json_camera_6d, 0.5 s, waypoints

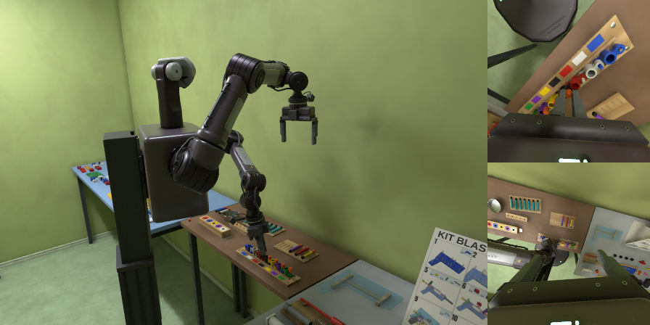R 200 -82 1259, 5 96 26, 82 11 -57, 110. L 76 344 1357, 25 95 20, 25 -26 93, 12. Base. Camera 741, -5 -97 -26
{"right": {"position": [0.200, -0.082, 1.259], "rotation": [0.575, -0.240, 0.782, 0.817, 0.109, -0.567], "gripper": 0.110}, "left": {"position": [0.076, 0.344, 1.357], "rotation": [-0.937, 0.179, 0.300, 0.248, -0.264, 0.932], "gripper": 0.012}, "base": [0.000, 0.000, 0.000]}

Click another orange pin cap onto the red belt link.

{"right": {"position": [0.200, -0.082, 1.259], "rotation": [0.575, -0.240, 0.782, 0.817, 0.109, -0.567], "gripper": 0.110}, "left": {"position": [0.076, 0.347, 1.358], "rotation": [-0.937, 0.178, 0.299, 0.248, -0.263, 0.932], "gripper": 0.000}, "base": [0.000, 0.000, 0.000]}
